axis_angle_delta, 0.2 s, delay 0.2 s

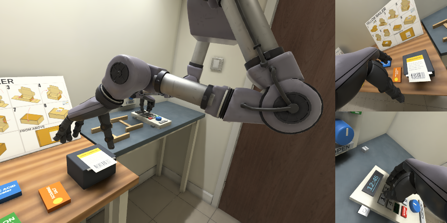R 346 -379 51, -1 -4 -100, -41 -91 4, 30, tips 15 24 124, 22 69 125, 5 70 126, -11 40 65, -27 38 58. L 260 300 188, 0 0 -100, -100 0 0, 96, tips 15 12 123, 26 -105 124, 5 -106 125, -16 -106 122, -40 -102 103. Base. Camera -12 673 443, 19 -93 -32, -96 -24 13

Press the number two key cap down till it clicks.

right position: -1.0 -1.7 -0.8; rotation: -0.97 0.25 0.00 0.9; gripper: 3.0; thumb: 0.0 0.0 0.0; index: 0.0 0.0 0.0; middle: 0.0 0.0 0.0; ring: 0.0 0.0 0.1; little: 0.0 0.0 0.1
left position: 0.0 0.0 0.0
base: 0.0 0.0 0.0
